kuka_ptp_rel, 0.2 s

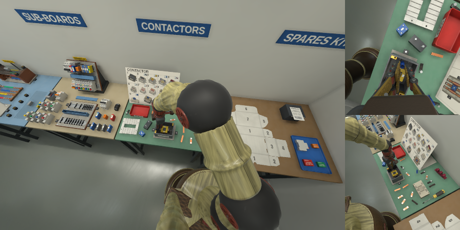R joints -56 18 33 97 12 30 -86, 313 466 108, -5 10 -99, 75 66 3, 13. Torso joints 257. Camera 33 225 929, 43 20 -88, 43 -90 0

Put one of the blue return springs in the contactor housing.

PTP_REL {A1 -0.24, A2 0.26, A3 -0.19, A4 -0.16, A5 -0.97, A6 0.28, A7 1.09}
GRIP(9.7)
